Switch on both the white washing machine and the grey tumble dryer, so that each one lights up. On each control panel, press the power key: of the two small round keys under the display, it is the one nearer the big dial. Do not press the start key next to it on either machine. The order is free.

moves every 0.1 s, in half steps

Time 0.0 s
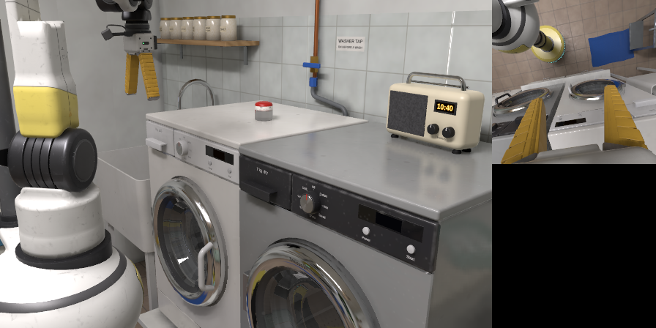C516 R428545572500600500441500580111e408465464

R500500500500500500460
R510512507503500495460
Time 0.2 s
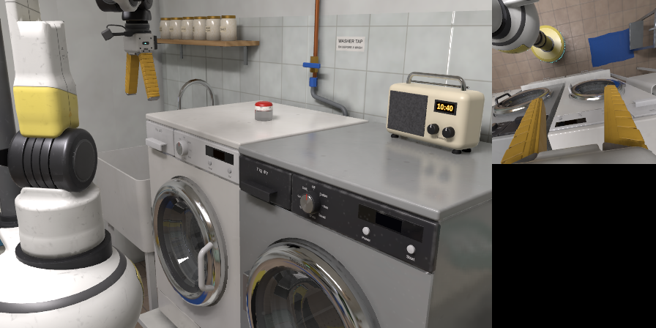C516 R428545572500600500441500580111e408465464

R525528518509500487460
R541548529516500479500
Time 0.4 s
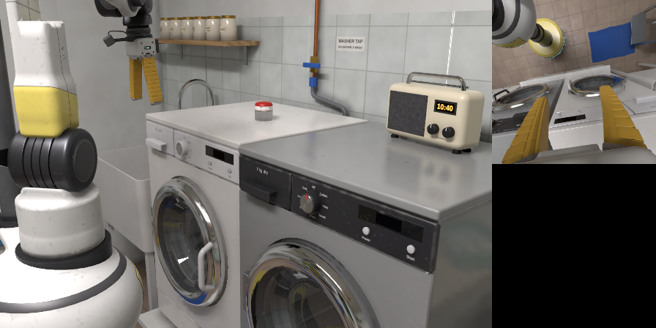C516 R432549574506600504441500580085e408465464

R552560535520500475460
R557564537522498471460
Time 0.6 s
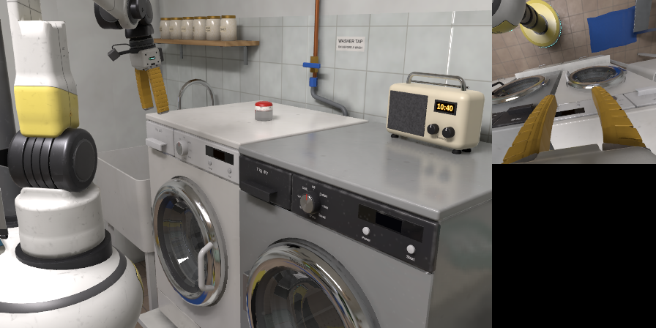C516 R437556578515598511440500580071e409465465

R560566541523498469460
R558566540524500468460
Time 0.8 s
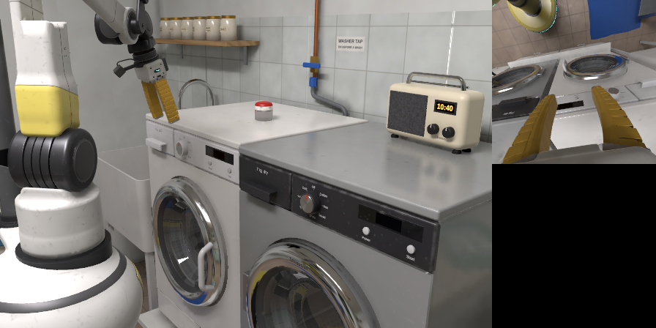C516 R444563582526595519440500580071e409465467

R560568541526500469460
R554558535522500471460
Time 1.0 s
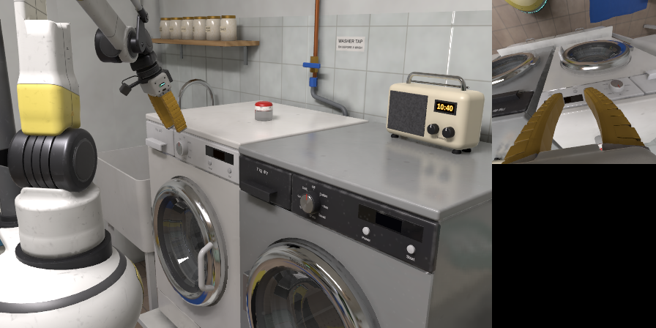C516 R450570586536589527440500580033e410465471

R546548529518500475460
R532534521513500484468
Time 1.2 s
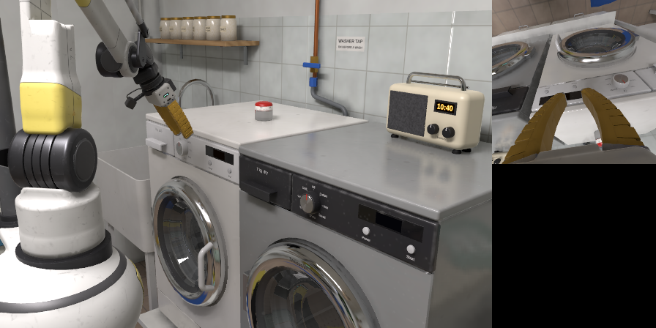C516 R454575589543585532440500580032e410466476

R520522513508500489500
R512512507
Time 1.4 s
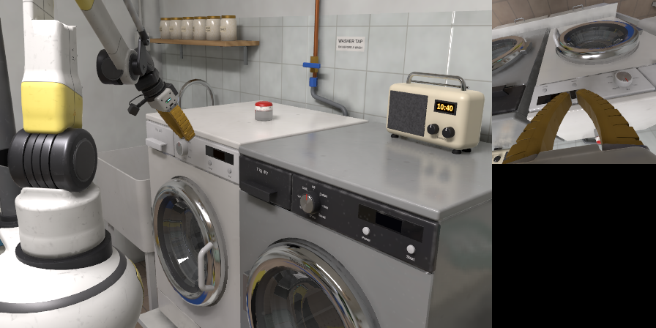C516 R456577590546582534440500580000e411466479

R505506503
hold
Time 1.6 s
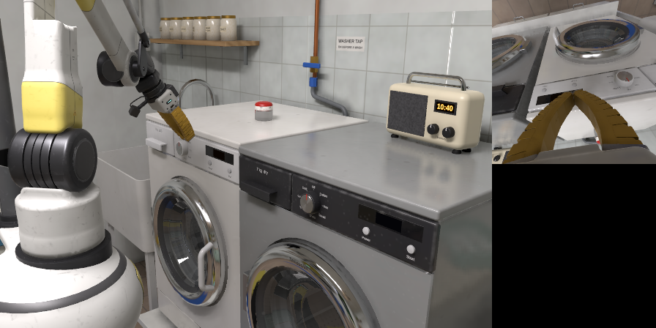C516 R456577591546582534440500580000e411466480

hold
R502504501
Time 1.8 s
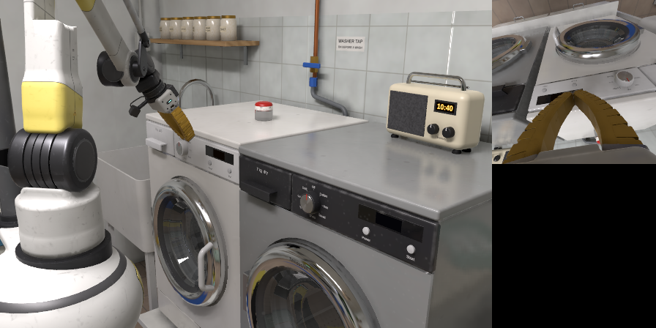C516 R456577590546582534440500580000e411466480

R504526505
R509550509
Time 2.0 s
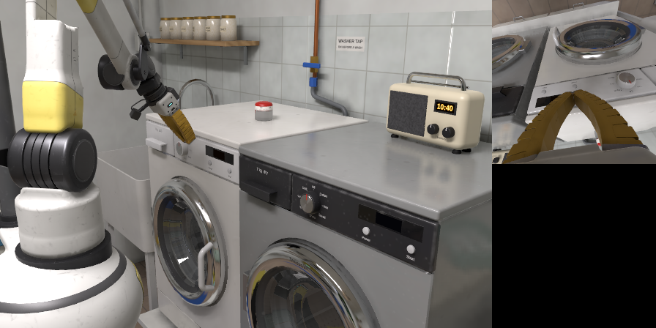C516 R457581591546582534440500580000e412467482

R517574516
R522586518
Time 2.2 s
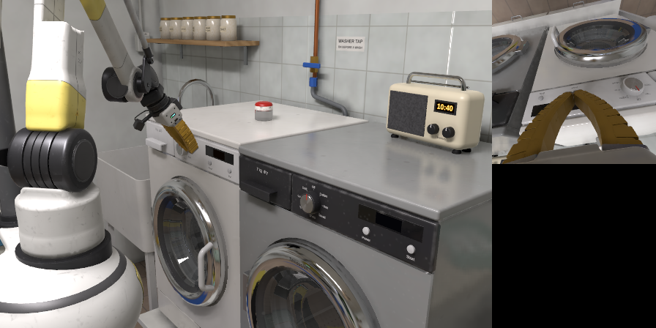C516 R459589593546582534440500580000e413469490

R527580521
R529566522500502500500
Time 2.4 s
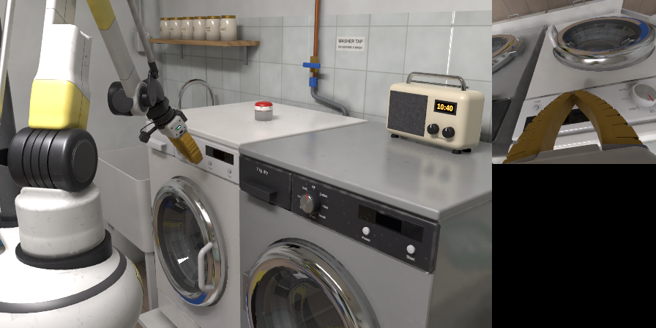C516 R462598595546582534440500580000e416472499

R528542520
R525522518
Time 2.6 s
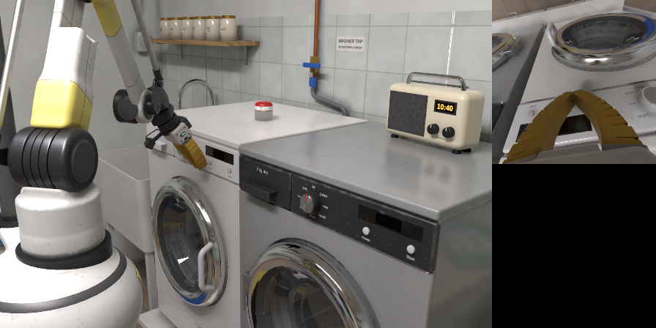C516 R465601597546582534441500580000e418475505

R523510517
R519502515
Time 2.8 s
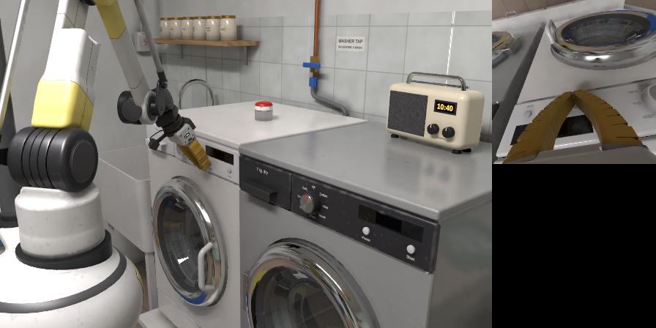C516 R467602599546582534441500580000e419476507

R514500512
R510498507
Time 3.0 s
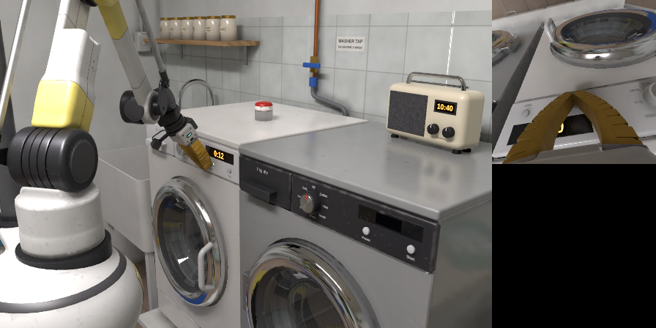C516 R468602600546582534441500580000e420476508

R508498506
hold
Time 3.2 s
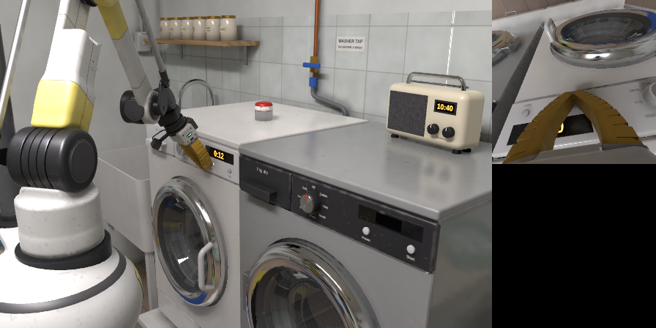C516 R468602600546582534441500580000e420477508

hold
R496496495
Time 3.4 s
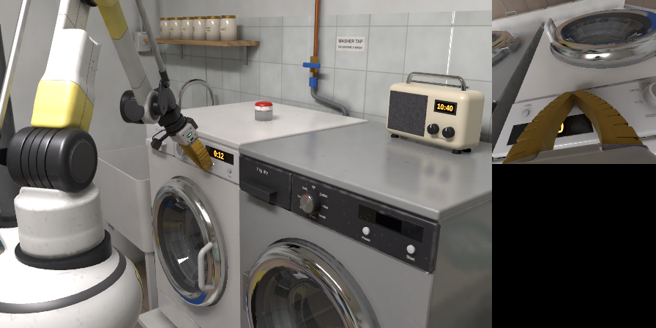C516 R468602600546582534441500580000e420477508

R484494483
R473488456
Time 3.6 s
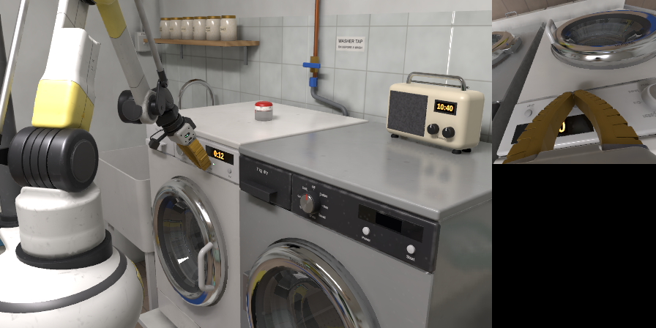C516 R466601597546582534441500580000e419476507

R471482435
R484476415
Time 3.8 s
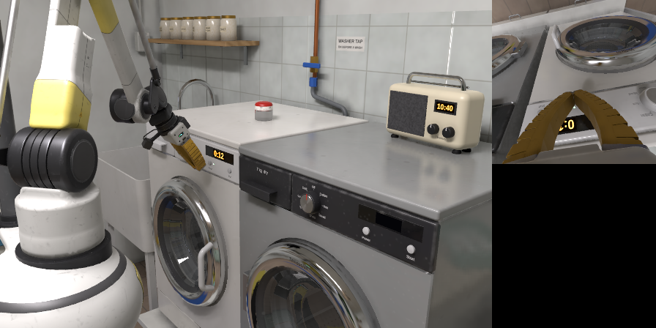C516 R463599590546582534440500580000e417473501

R504474404
R522472400
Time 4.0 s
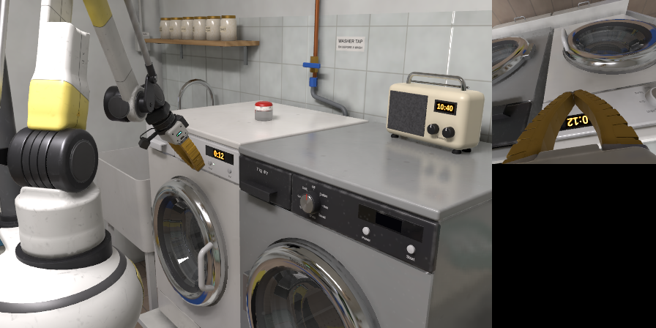C516 R464596579546582534440500580000e416470493

R534472403
R544474405
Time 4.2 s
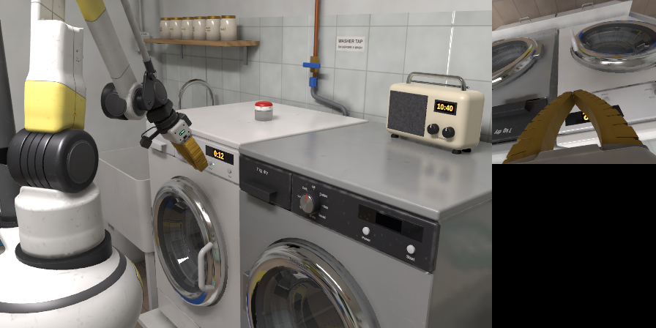C516 R468593569546582535440500580000e415467483

R550476407
R554478407
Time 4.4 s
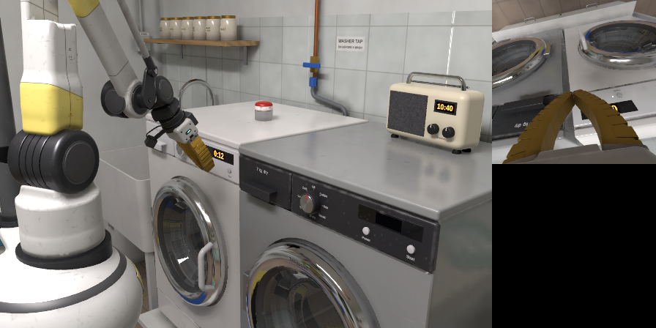C516 R473591559546582535440499580000e412466474

R554478411
R558480413
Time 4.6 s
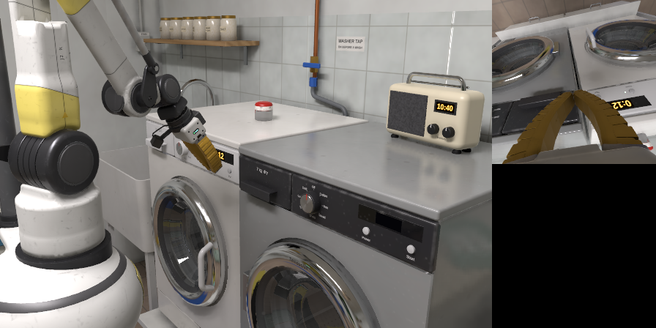C516 R479589550545582535440499580000e409465466

R560480414
R562482413
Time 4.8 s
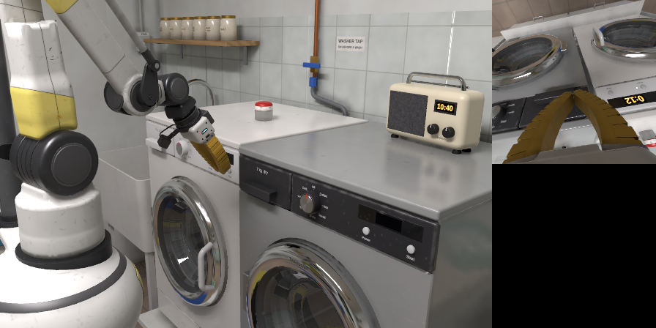C516 R485587540545582535440499580000e405465460

R565482412
R563484416
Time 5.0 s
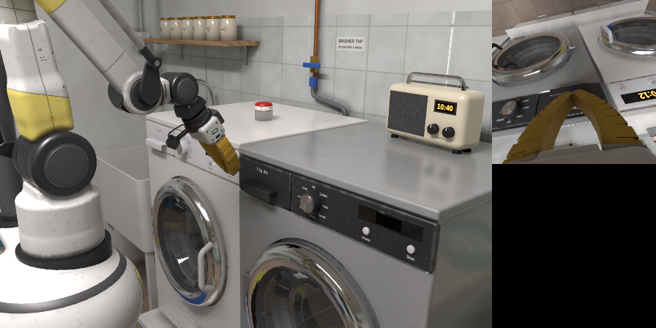C516 R492585531545582535440499580000e400466458

R566484415
R567484413
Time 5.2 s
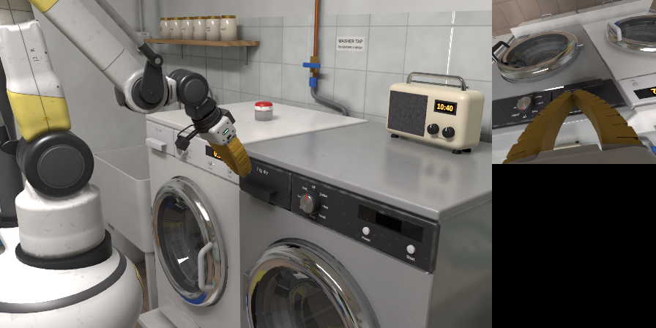C516 R498583522545582535440499580000e397466458

R568484416
R569486414
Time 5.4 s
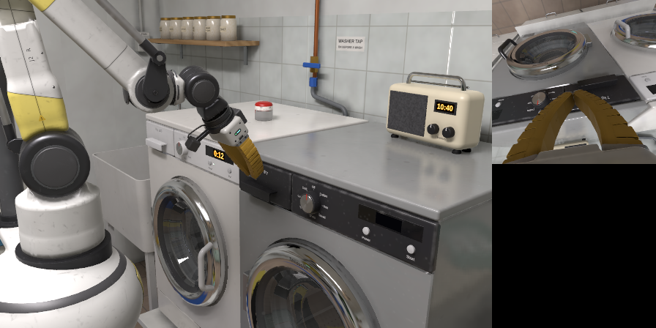C516 R505581513546582535440499580000e396466460

R569488417
R570488415
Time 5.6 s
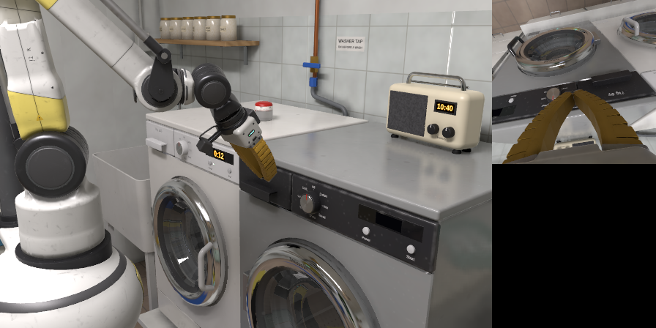C516 R512580504546582535440499580000e398466462

R569490417
R570490415
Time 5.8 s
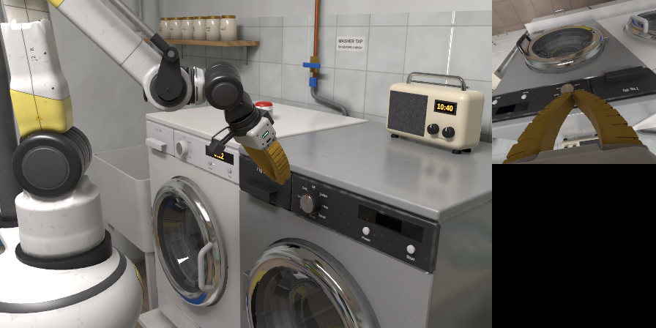C516 R519579495546582535440499580000e401465464

R570490415
R569492417
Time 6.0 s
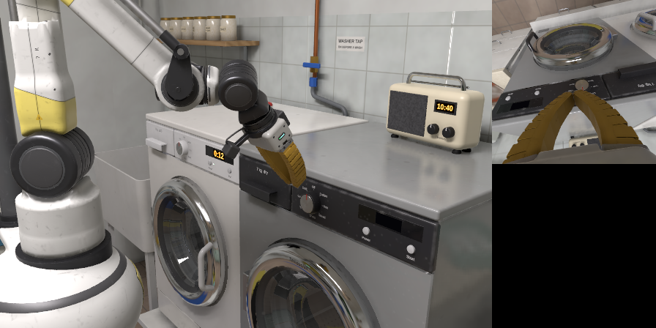C516 R526578486546582535440499580000e407465465

R567492418
R559494427
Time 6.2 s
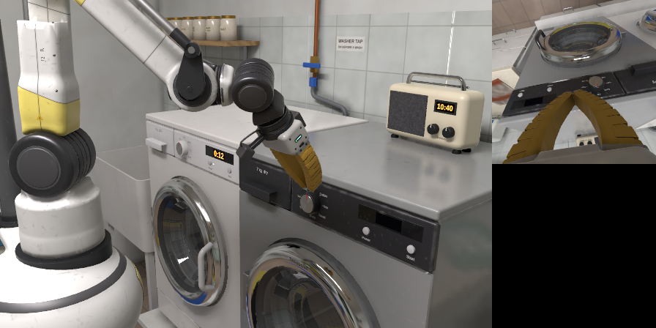C516 R533577478546582535440499580000e413465465

R546496443
R531498462
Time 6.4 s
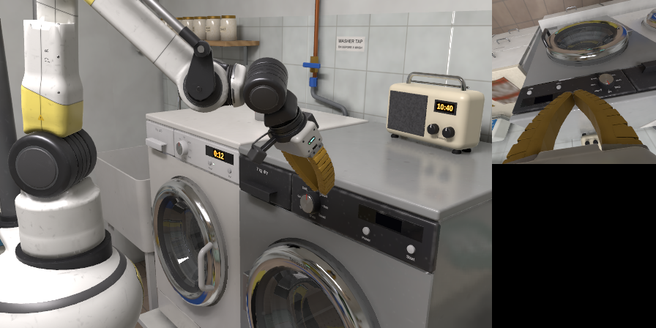C516 R537576472546582535440500580000e418466464

R518498480
R509500491
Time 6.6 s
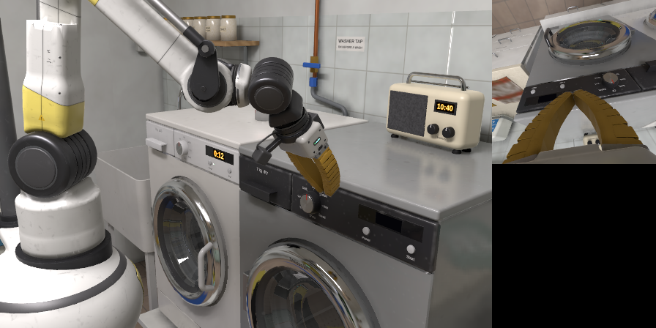C516 R538576471546582534440500580000e420466463

hold
R500500500
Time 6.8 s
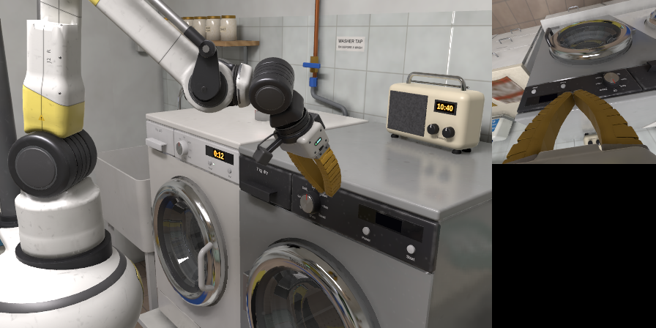C516 R539576470546582534441500580000e420466463

hold
hold
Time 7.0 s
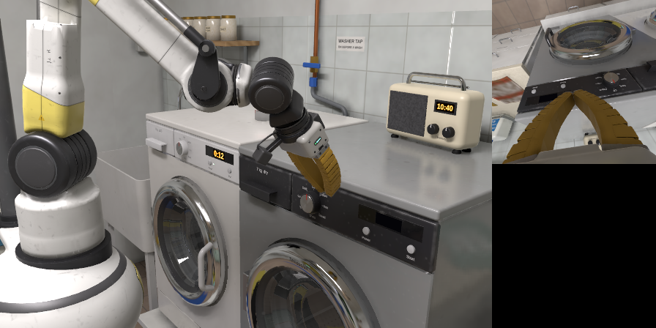C516 R538576471546582534441500580000e420466463

hold
R511526497
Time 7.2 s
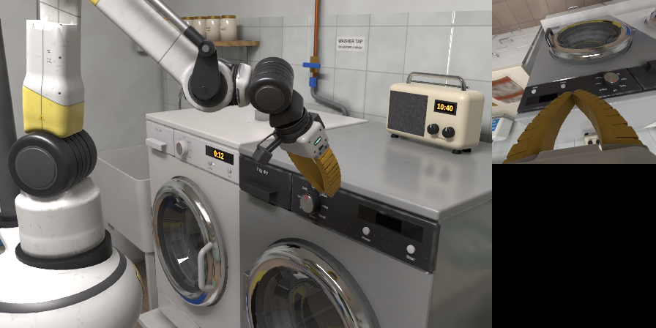C516 R539577471546582534441500580000e420466463

R522552493
R537576490
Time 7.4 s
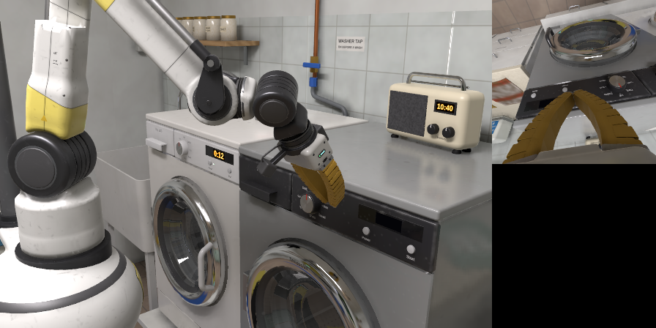C516 R542583470547582534441500580000e426467462

R543586491
R545584497499498502500
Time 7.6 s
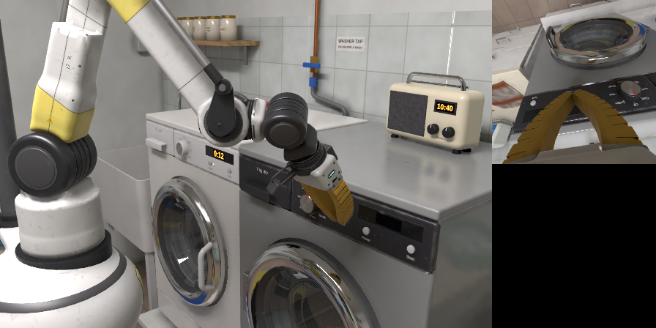C516 R546593469547581534440500580000e437470460

R545572501
R539546507
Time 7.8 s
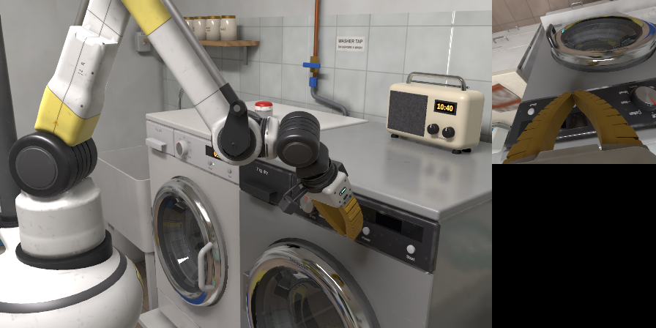C516 R551600469546582535440500580000e447474459

R532524513
R524508515
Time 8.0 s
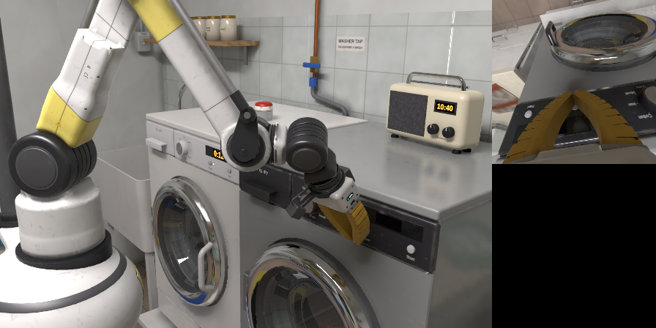C516 R554602471546582535440500580000e452476458

R519502515
R515500510
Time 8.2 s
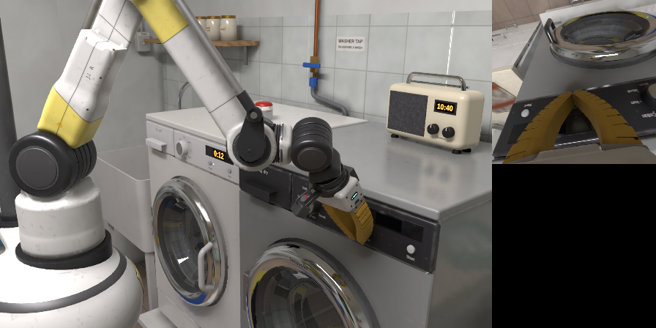C516 R556602472546582534440500580000e453477459

R510500507
R506500506
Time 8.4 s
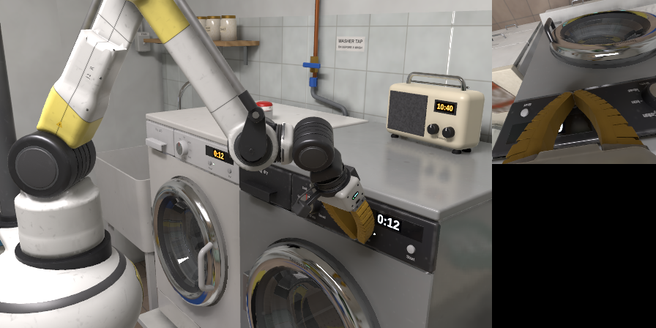C516 R556602472546582534440500580000e454477459

hold
hold
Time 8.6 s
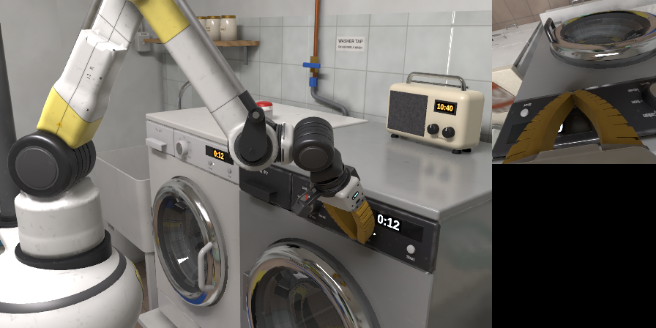C516 R556602472546582534440500580000e454477459

R492498494
R475494480501500498540
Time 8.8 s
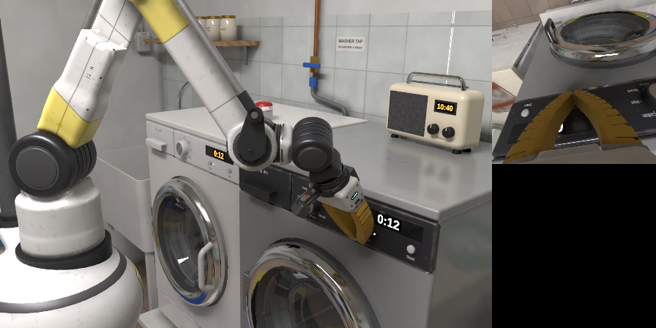C516 R555602471546582534440500580000e453477459

R450484462500500500540
R434474449500500500540
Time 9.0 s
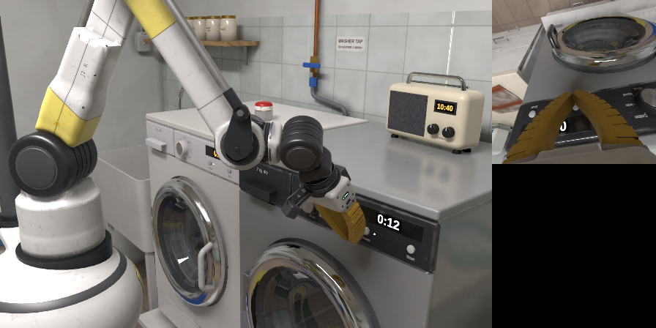C516 R549600467546582534440500580000e450475458

R427460445500500500540
R425450444500500500540
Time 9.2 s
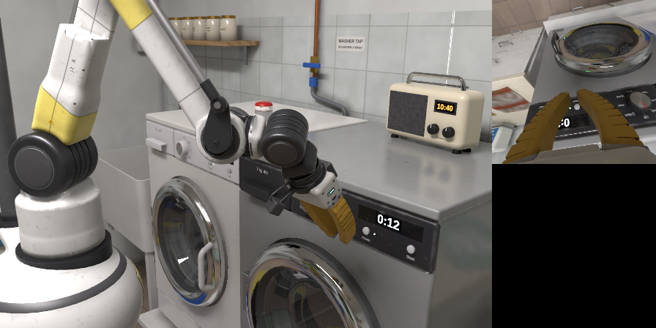C516 R541595461546582534440500580027e442472457

R428446448500500500540
R442450455500500500540
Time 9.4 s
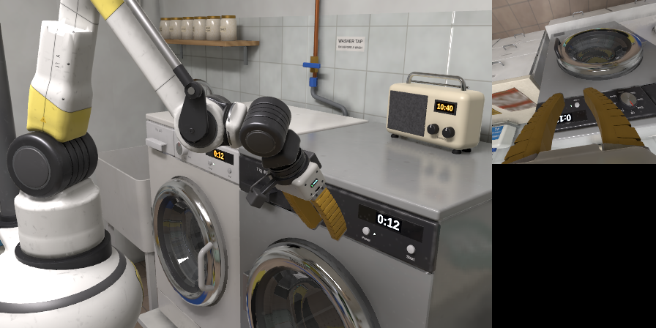C516 R534589456546582535440500580041e432469457

R459460467499500502540
R473472479499500502540
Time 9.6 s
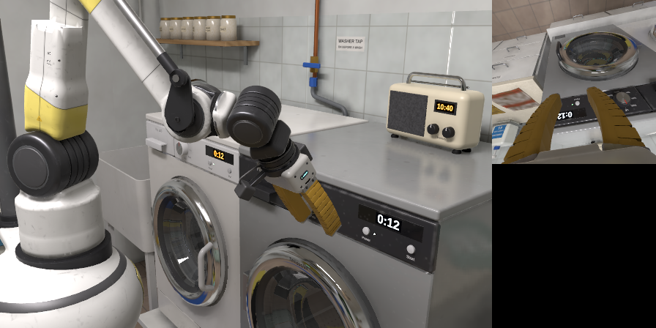C516 R530585453546582534440500580066e425467459

R487486491500500500540
R497496496500500500532
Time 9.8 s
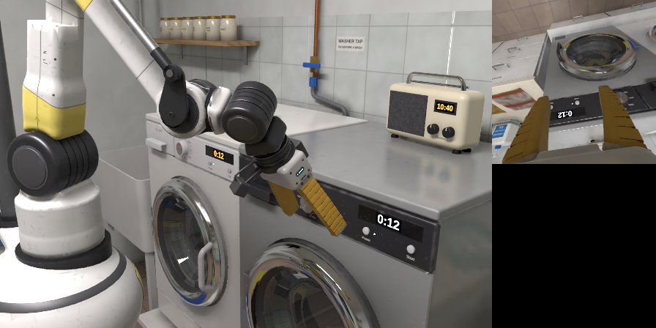C516 R529584452546582535440500580099e423466459

hold
hold
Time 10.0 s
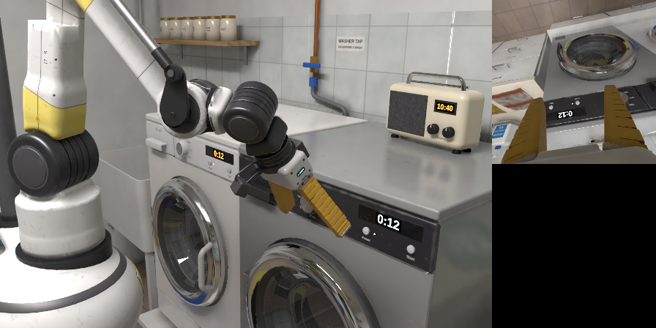C516 R529584452546582534440500580111e423466459

hold
hold
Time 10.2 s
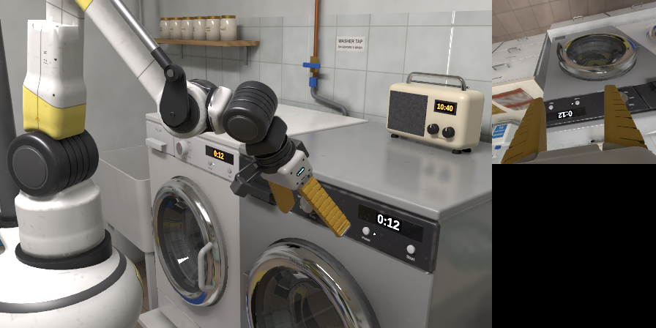C516 R529584452546582534440500580111e423466459

hold
hold
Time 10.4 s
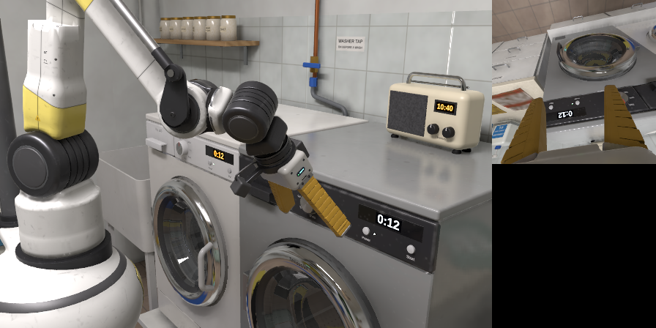C516 R529584452546582534440500580111e423466459

hold
hold
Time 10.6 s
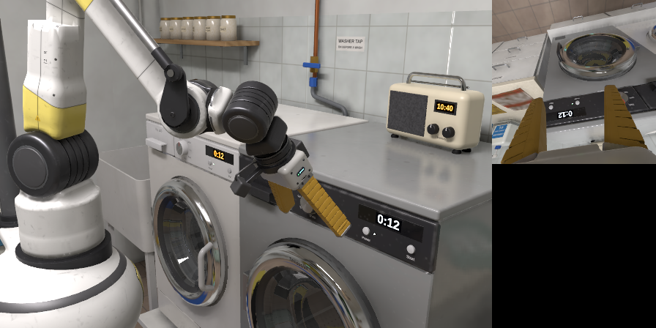C516 R529584452546582534440500580111e423466459

done
